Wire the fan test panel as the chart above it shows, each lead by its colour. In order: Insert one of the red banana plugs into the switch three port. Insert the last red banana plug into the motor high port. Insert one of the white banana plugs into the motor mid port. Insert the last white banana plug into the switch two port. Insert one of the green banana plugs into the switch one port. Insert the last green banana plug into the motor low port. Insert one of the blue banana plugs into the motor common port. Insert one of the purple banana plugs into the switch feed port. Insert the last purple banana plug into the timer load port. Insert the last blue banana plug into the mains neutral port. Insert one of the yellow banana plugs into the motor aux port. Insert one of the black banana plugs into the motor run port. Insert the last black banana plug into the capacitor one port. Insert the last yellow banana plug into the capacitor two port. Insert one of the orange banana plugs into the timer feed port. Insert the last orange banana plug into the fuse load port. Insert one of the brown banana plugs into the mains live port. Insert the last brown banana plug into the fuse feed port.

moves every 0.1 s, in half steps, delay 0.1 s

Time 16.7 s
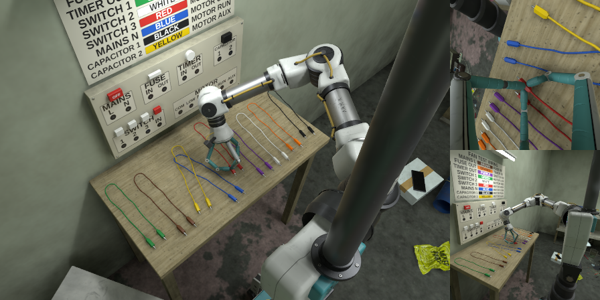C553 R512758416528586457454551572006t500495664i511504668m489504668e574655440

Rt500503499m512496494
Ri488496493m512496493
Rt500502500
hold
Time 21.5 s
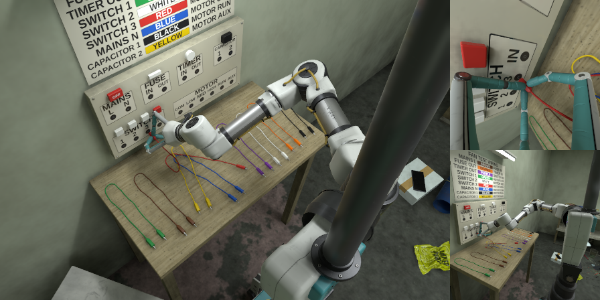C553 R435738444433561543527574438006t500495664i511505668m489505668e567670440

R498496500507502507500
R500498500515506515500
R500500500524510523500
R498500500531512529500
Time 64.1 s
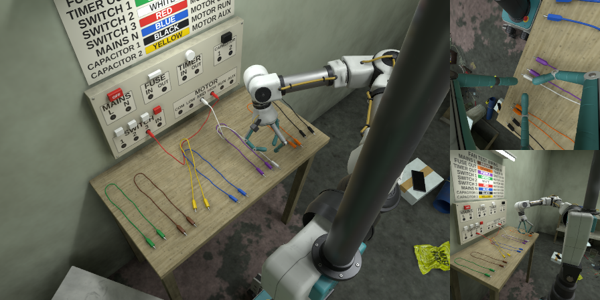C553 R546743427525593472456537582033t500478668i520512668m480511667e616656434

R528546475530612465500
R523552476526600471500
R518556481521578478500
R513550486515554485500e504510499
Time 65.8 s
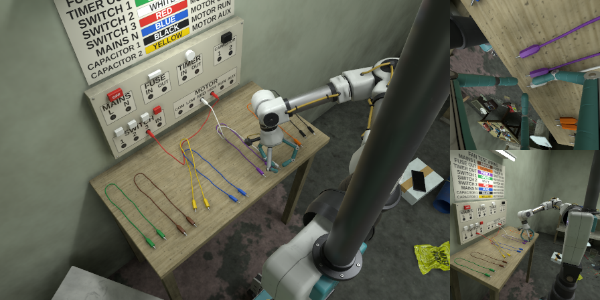C553 R553763421526592472534519592032t500478668i520512668m480511667e620662433

R509504504
R516502509
R523502515
R529502520
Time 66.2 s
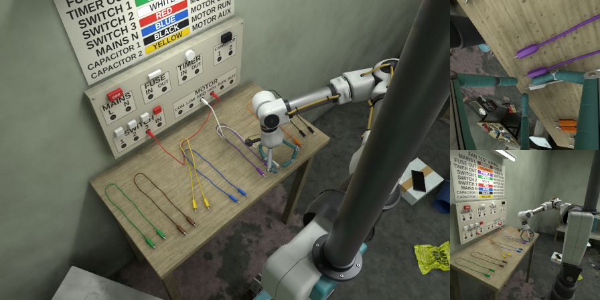C553 R554764422525593472534518592032t500478668i520510667m480511667e622663433

R530500522i500502501
R527500520
R521498517
R512488511498498500500i500503501
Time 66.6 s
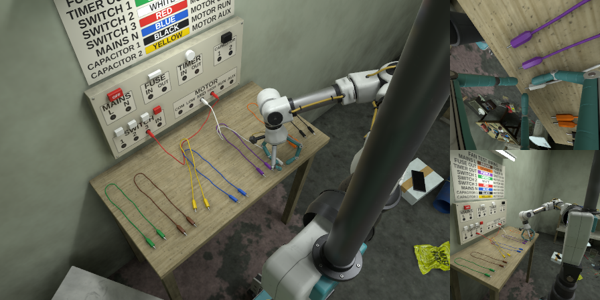C553 R558764425525593472534519592032t500478668i519510667m480511667e625664431

R505478507496490501500
R496470509484464507500
R491468513475438513500i500499500e475484511
R491474516463414519500
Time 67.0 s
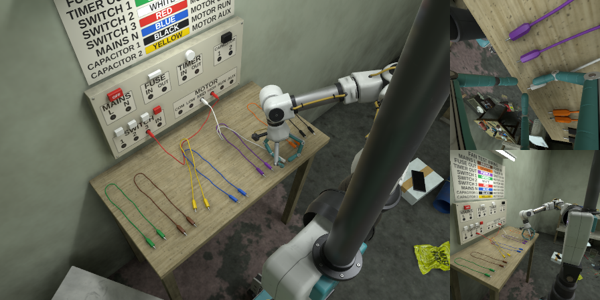C553 R559762427525592471529521593033t500478668i519513668m480511667e626663431

R489480522456402524500
R489488524454400525500
R488492528456404526500
R488496528463422523500
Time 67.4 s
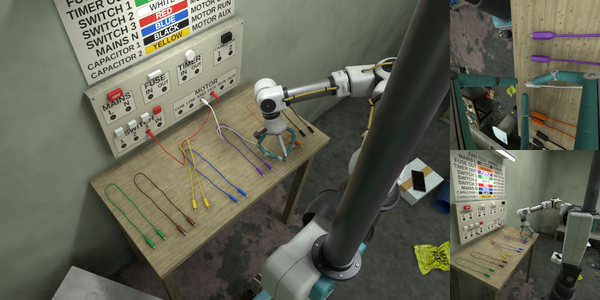C553 R558758430531588465474543586032t500478668i519512668m480511667e618662434

R490498527472440519500
R494498519481464512500
R496498511491480506500
hold
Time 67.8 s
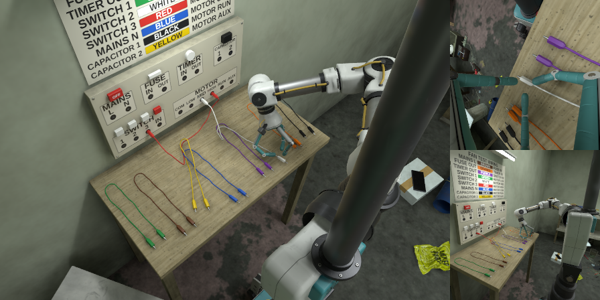C553 R557758434534586461445551566032t500478668i519512668m480511667e614663436

R500498500500496500500
R500498498
hold
hold
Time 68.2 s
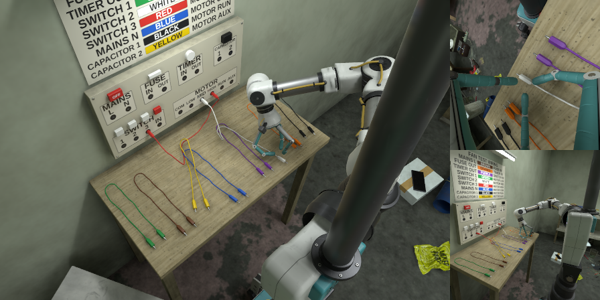C553 R556758435535586462443552564032t500478668i519512668m480511667e613663436

R506510489500490500500t500505500i496497500m504498500
R512524482500480502500
R517534477500476502500t500505500i496497500m504498500e496508501
R514534480500480502500t500505500i495497500m504497500
R509526486500486500500t500505500m504497500
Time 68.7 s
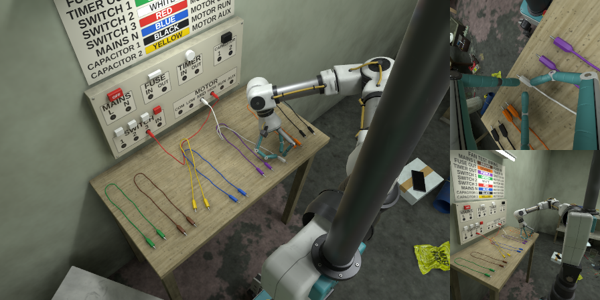C553 R558762433538586465437552558022t500483668i515508668m484509667e613664436

R504518493t500505500i495498500m504497500
R503512496t500505500i495498500m504498500
Rt500505500i499500500m504498500
R500506498t500503498i497498498m503499498
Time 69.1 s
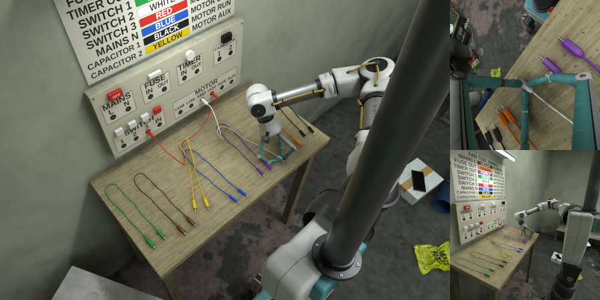C553 R559765432539586466435552556012t500488668i510506668m488506668e612664436

Rt500505497i495497497m505498497
hold
Rt500504499
Rt500503500
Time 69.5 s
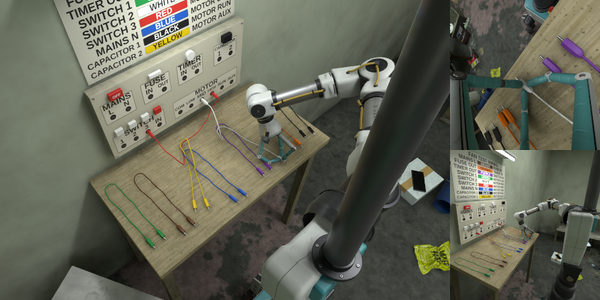C553 R559765432539586467435552556010t500489666i511505667m489505667e612664436

hold
R503498496
R503492496
R503480496
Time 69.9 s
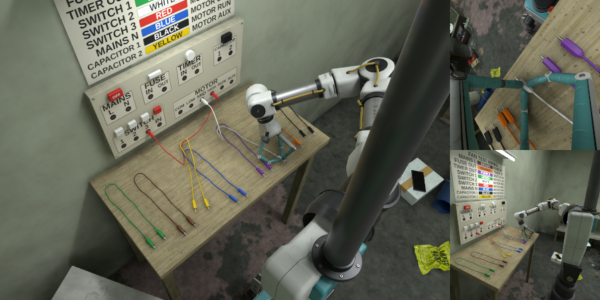C553 R559765432539586467435552555010t500490666i511505667m489505667e612664436

R501470496t500501501i494498497m505499497
R501460496i493498496m507498496
R498458498t500501500i492498496
R498466498t500502499i491498495m508498495
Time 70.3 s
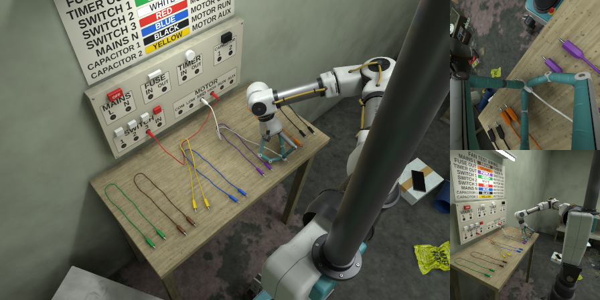C553 R560761432539586467435552555009t500491667i511504667m489505667e614663436

Rt500502498i490498494m509498495
Rm510497495
Rt500502499i489497493m511497494
Ri488497493
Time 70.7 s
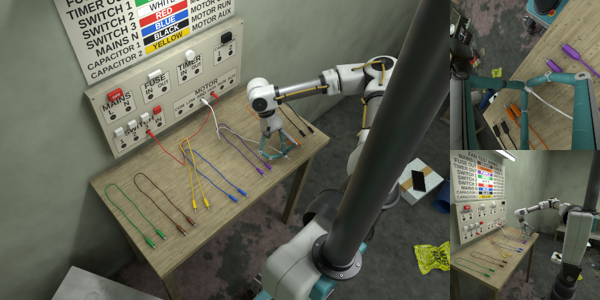C553 R559758432539586466435552556008t500493665i510504667m489505667e614662435

Rm512497493
Ri488498493
R496488497500496502500t500501500
R491468496495486505500
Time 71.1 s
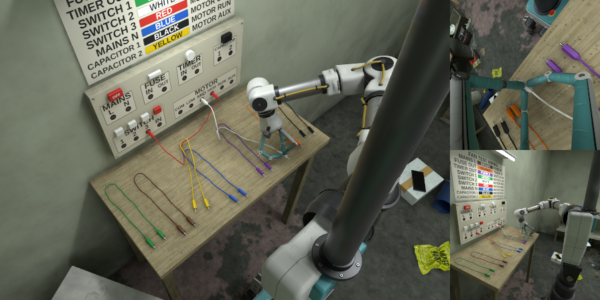C553 R559758432539586466435552556008t500493665i510504667m489505667e614662435

R477448493487470512500
R457434489475446521500t500500501i487499493
R438432485465424530500m512498494e457480512
R422438484458408536500e444482515
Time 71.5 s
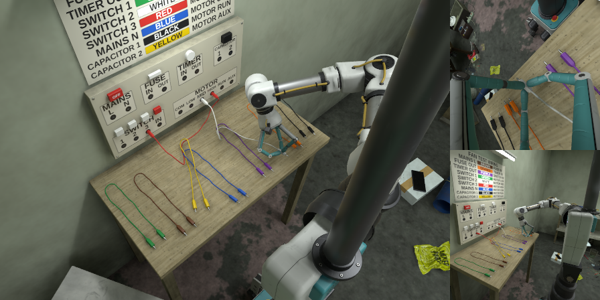C553 R555751432539586467423550539008t500493666i510505667m489505667e612660436

R412446482455400540500m512498493e431484517
R406452481459396543500e432486515
R402458478465394544500
R400462478472392547500
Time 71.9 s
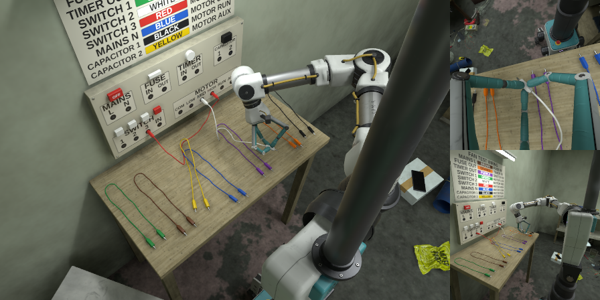C553 R542742429538587468408534483008t500492666i510505667m489505667e601657438

R399464475480390547500
R397468475487388546500i487498492e450494506
R393470476495386546500e452490505
R391472476499386543500t500500501
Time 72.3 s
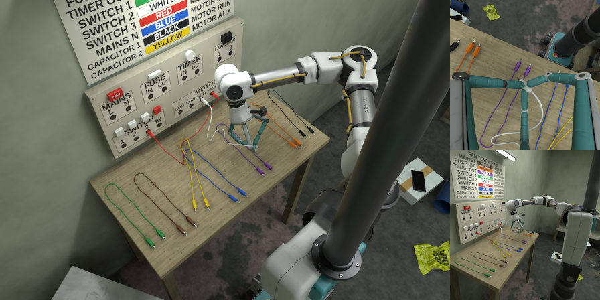C553 R528738427533591477424511436008t500492666i510505667m488505667e594656439

R389474475507384538500m513498493
R385478474513384535500
R380480476522384531500e437492499
R375484474529386526500
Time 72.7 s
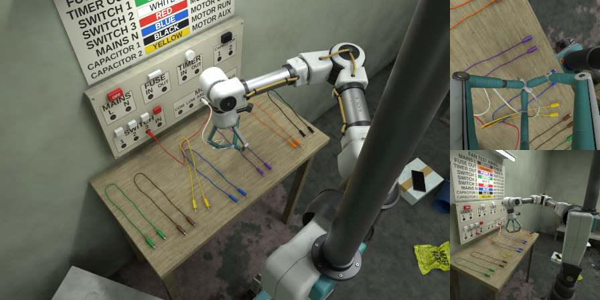C553 R510735425521598495475501403009t500492667i510505667m488505667e585655440

R368486475539386520500
R360490476548390516500
R351494480559398512500
R338500481567410512500m513499493e375498474
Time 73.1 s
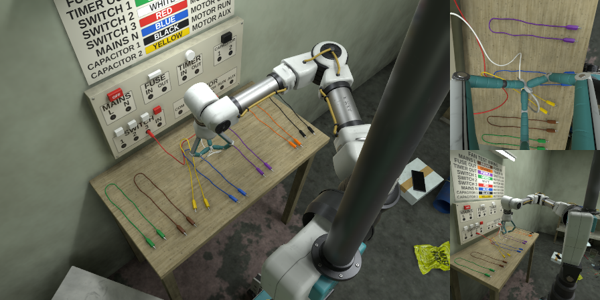C553 R486733424502597525540522411009t500492667i510505667m488505667e567654438

R331506486573430515500
R325512495573454523500
R327518506567474530500i487498493
R334526521559488532500
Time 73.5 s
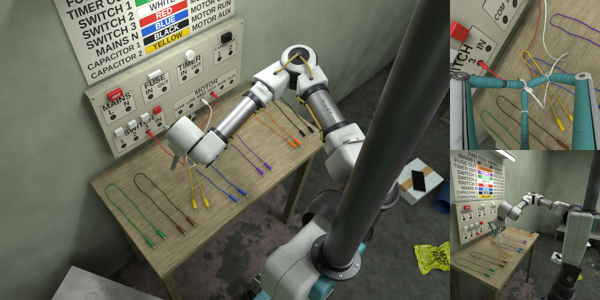C553 R462733424483584552564550442009t500492667i510505667m489506667e550654434

R352530533547494530500m513498493
R383530542
R420524541
R455514532507500507500
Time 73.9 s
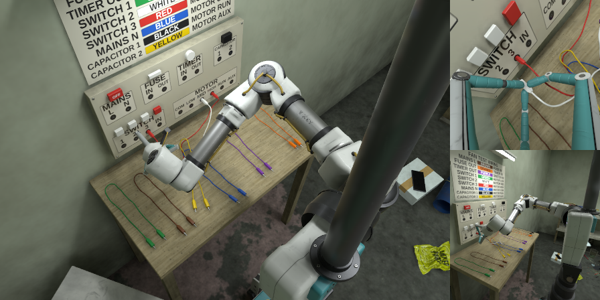C553 R435737430468562572558573463009t500492667i510505667m489506667e530663425

R478508518
R491504506
hold
hold
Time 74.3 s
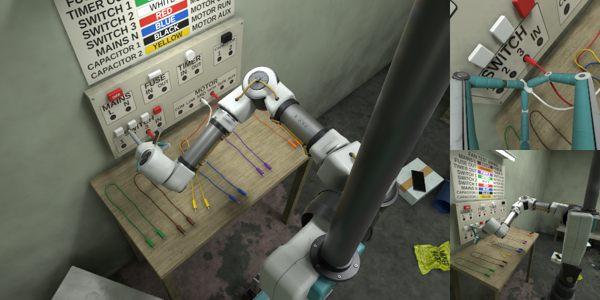C553 R431738434467560573556574464009t500492667i510505667m489506667e529664425

hold
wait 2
R493496507500496498500
R485496513500494498500
R482498517
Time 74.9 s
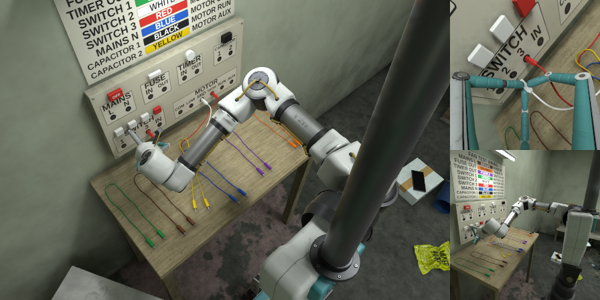C553 R430738434466560572557574464009t500492667i510505667m489506667e530664425

R485500513t500507495i489494494m511494494
R488500508
hold
hold
